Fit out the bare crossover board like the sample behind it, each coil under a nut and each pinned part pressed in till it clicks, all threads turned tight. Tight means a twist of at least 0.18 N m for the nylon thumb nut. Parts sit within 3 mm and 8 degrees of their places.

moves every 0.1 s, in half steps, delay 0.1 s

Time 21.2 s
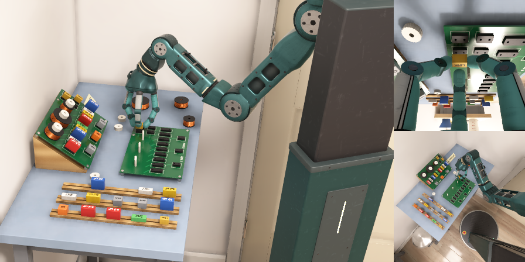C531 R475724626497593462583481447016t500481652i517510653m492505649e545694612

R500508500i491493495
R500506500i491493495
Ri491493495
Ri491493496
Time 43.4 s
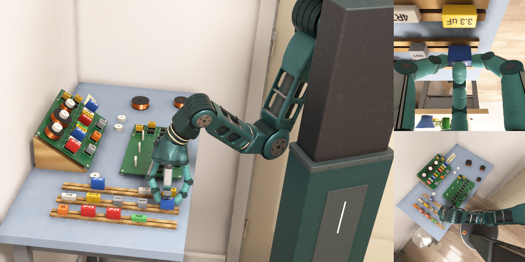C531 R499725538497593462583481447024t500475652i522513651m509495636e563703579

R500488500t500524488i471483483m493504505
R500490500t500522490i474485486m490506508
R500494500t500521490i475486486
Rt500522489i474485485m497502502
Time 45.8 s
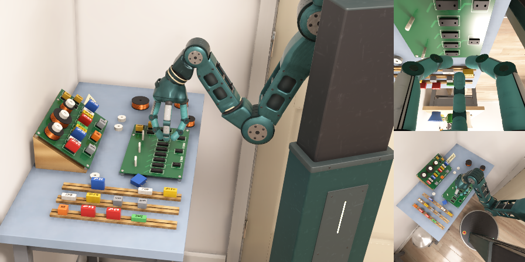C531 R496712591497593462583481447022t500480653i517510653m484509652e558702596

hold
Rt500498500i502501500m498501500
R492502489502500500500t500493500i507504500m494504500
R483504475506500499500t500487500i511506500m489506500
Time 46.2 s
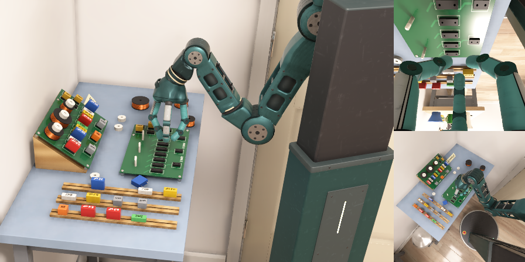C531 R496712591497593462583481447025t500479653i518510653m482510653e558702596

R472508458512500500500t500484500i514508500m486508500
R463510446514500499500
R455512435516500499500
R450514430518500499500
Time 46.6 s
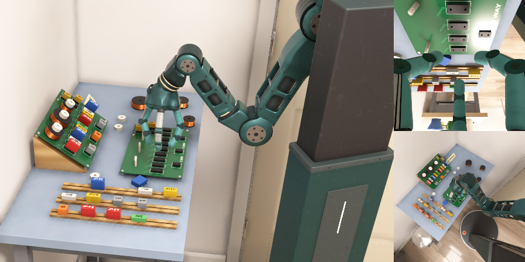C531 R491713583498595469583484446056t500463653i531518653m469518653e554701592

R455518435518500501500
R466520449514500501500
R480522471508500501500
R492522489
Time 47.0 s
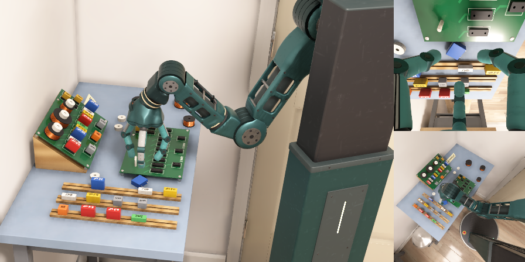C531 R481717570499598482583491445060t500461653i533519653m467519653e548698583

R500514500
R500506502
hold
hold
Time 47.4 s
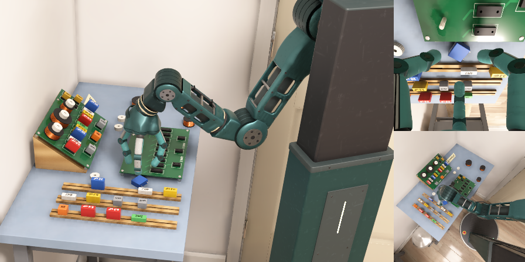C531 R480720568499599483583491444061t500461653i533519653m467519653e549698583

R500502498496506501500t500503500i497498500m503498500
R499504496494512501500t500506500i495497500m505497500
R499506494492518501500
R496508491490522502500t500506500i495497500m505497500
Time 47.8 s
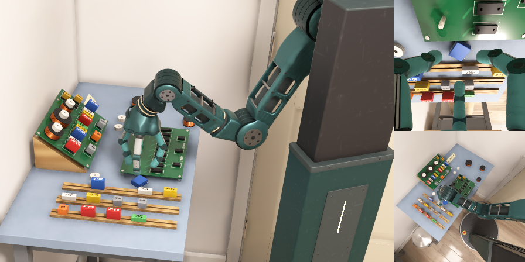C531 R480721568498598481580490441055t500464653i531518653m469518653e549698583

R496510489486528503500t500502500i498499500m502499500
R496512489486532503500t500504498i495497498m505497498
R496510489487530505500t500502500i498499500m502499500
R496510491489526504500t500503499i497498499m503498499
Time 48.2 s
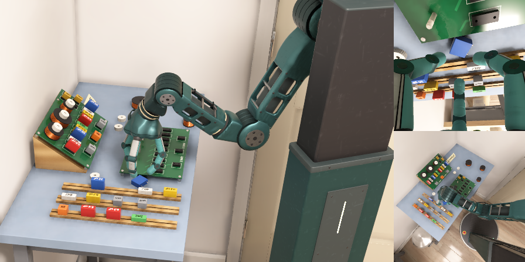C531 R479723565491596473567486427045t500469652i527515652m473515652e551699583

R497520494492518503500t500505499i494496498m506497498
R499530496496508501500t500500501i500500501m500500501
R500532498i502501501
R500530500500502500500t500497501
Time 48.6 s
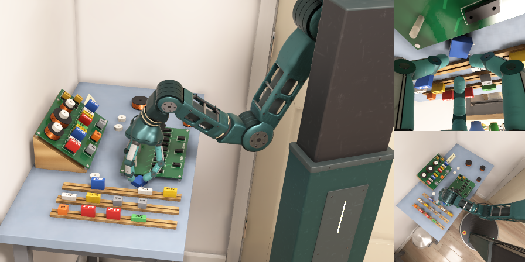C531 R478727564485594469557482420035t500474651i522513651m478513651e553700583

R500520500t500499500m499501500
hold
R502502500
Rt500502500i498499500m503499500
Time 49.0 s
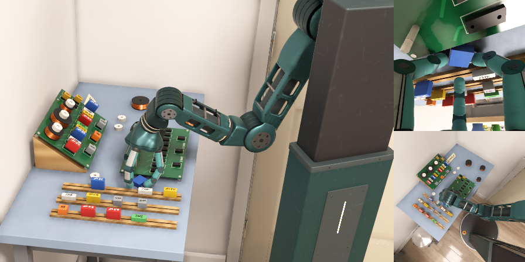C531 R478731564484594469556483419041t500472652i525514652m475514652e555700584

Rt500508500i493496500m507496500
Rt500501500i498499500m502499500
Rt500504499i494497498m505497498
Rt500506497i490494495m507496496
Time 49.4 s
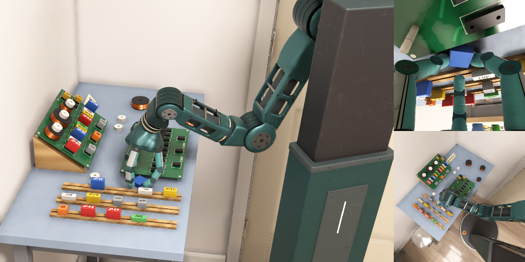C531 R478731564485594469556483419034t500475652i523513653m479512652e555701584

Ri491495496
Rt500503498i496498498m501500499
Rt500502499i498499499m497502501
hold
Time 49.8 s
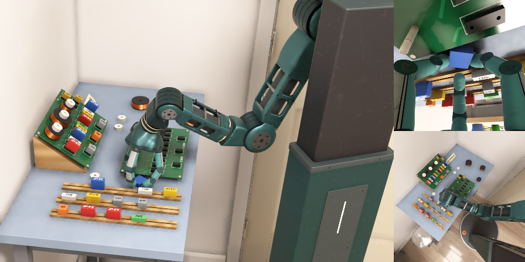C531 R478731564485594469556483419029t500475651i522513652m484509649e555701584

Ri497498499
Ri496497499
hold
hold
hold
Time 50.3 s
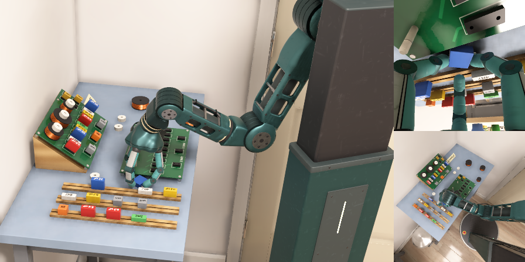C531 R478731564485594469556483419031t500475652i522513652m482511650e555701584

R500486500
R498472500
R496474499500508500500
R491486498500516500500
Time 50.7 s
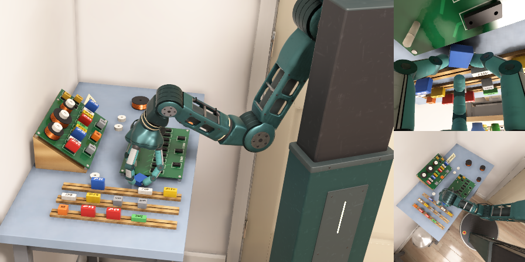C531 R478728564485594469556483419031t500475652i522513652m482511650e554700583

R489494496500518500500
R489496494500520500500
R487498494500520500500
R487500494500520500500
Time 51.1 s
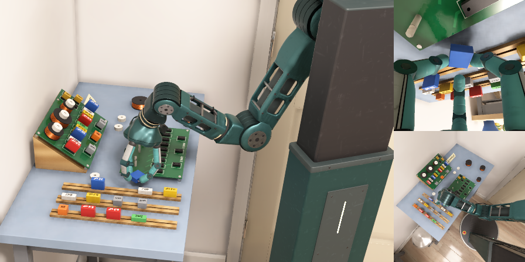C531 R476726563481594471545482413031t500475652i522513652m482511650e551699582

R488500492500522500500
R492500489500522500500
R493498483500520500500
R494500481500520500500
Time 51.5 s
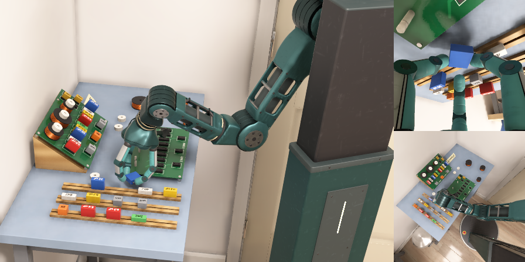C531 R473726561476594475531482406031t500475652i522513652m482511650e548697579

R494502479500520500500
R494502481500522500500
R494500481500520500500
R495502485500516500500
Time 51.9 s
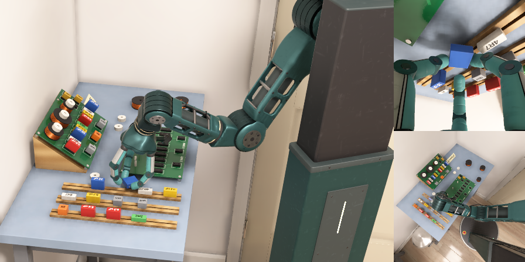C531 R471727557473594479516482403031t500475652i522513652m482511650e546695576

R496508489500510500500
R499514496
R500512500500502498500
hold
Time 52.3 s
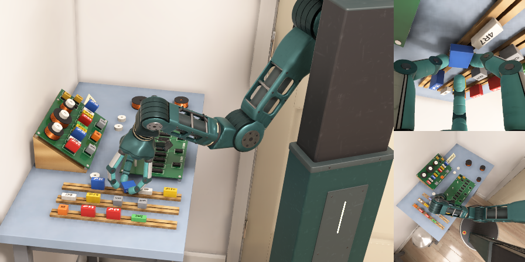C531 R470728555471594481507483402031t500475652i522513652m482511650e545694574

R500500500500500500500
hold
Rt500502500i497498499
Rt500501500i499499500
Rt500499500i501500500
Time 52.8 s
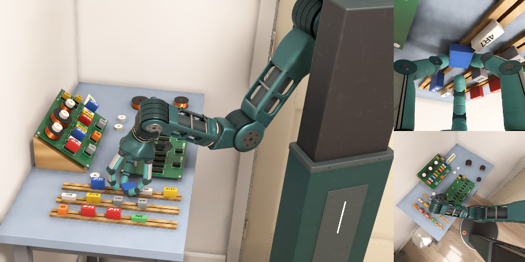C531 R471729555471594481507483402032t500474652i522513652m482511650e545694574

Ri501501500m499501500
Rt500498499i502501499m498501500
Rt500498500i502501500m497501500
hold
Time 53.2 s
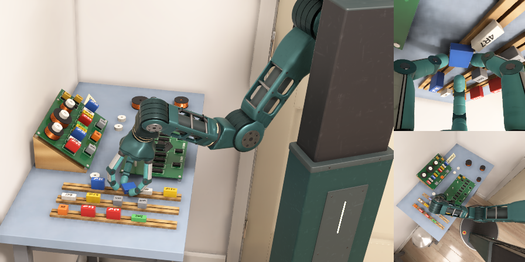C531 R471729555471594481507483402034t500473652i523514652m481511650e545694574

Ri502501500m497502501
Rt500499500m496502501
R500498500m496502502
R500496500
R500484500m498501501
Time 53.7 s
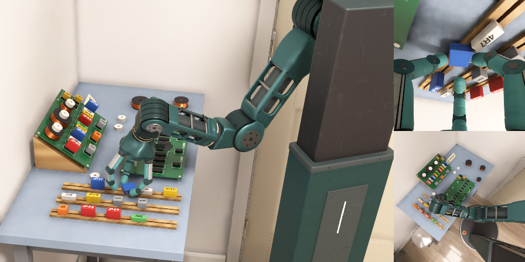C531 R471729555471594481507483402041t500471652i526515652m476514651e545694574

R500472502500498500500t500497500i502501500m497502500
R500472502498482502500
R503480504498464502500m498501500
R505490505497450505500
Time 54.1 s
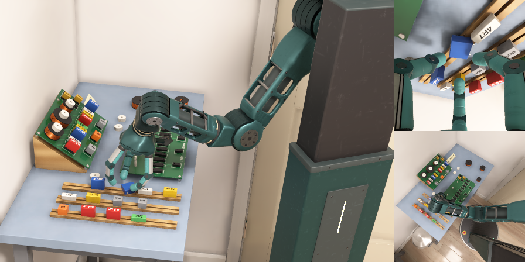C531 R471724555472594479512482402046t500469652i527516652m473515652e544694574

R503494506495440505500
R503496506495436505500
R503498504494436503500
R503498504492436503500
